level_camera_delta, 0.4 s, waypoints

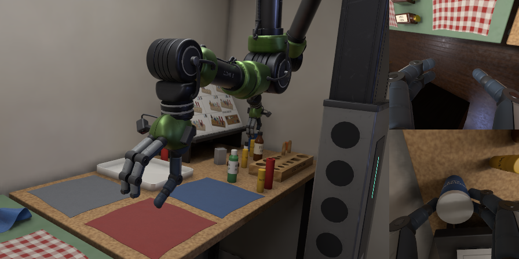R 326 335 1726, 0 100 0, -59 0 -80, 42, tips 0 -30 145, 12 30 147, -12 29 146. L -69 223 558, -32 86 -40, 53 52 67, 60, tips 0 39 145, 12 -38 146, -12 -38 146. Base. Camera 1226, 1 19 98, 100 -6 0

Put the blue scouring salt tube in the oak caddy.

R500498499500500500485t500513497i500488497m500490497 L500500500500500500501t500500500i500500500m500500500 B500500500
